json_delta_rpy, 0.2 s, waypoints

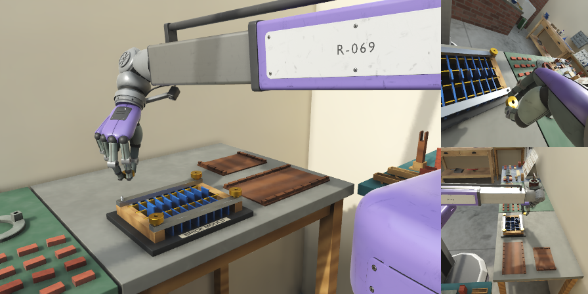R 670 232 81, 1 0 -100, -72 69 -1, 17, tips 15 30 122, 24 61 122, 5 63 123, -8 29 65, -17 31 57. Base. Camera -57 437 337, 83 -49 -27, -51 -86 -1

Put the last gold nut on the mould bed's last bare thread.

{"arm": {"position": {"x": -26.3, "y": 18.7, "z": -1.8}, "rotation": {"roll": 0.0, "pitch": 0.5, "yaw": 8.0}, "grip": 0.03, "thumb": {"thumb_x": 1.5, "thumb_y": 14.6, "thumb_z": -4.9}, "index": {"index_x": -1.3, "index_y": -6.7, "index_z": -1.9}, "middle": {"middle_x": 0.8, "middle_y": -6.8, "middle_z": -3.2}, "ring": {"ring_x": 0.3, "ring_y": -0.3, "ring_z": -0.7}, "little": {"little_x": 0.7, "little_y": -0.1, "little_z": 0.7}}, "base": {"forward": -0.1, "left": 0.0, "turn_left": 0.0}}
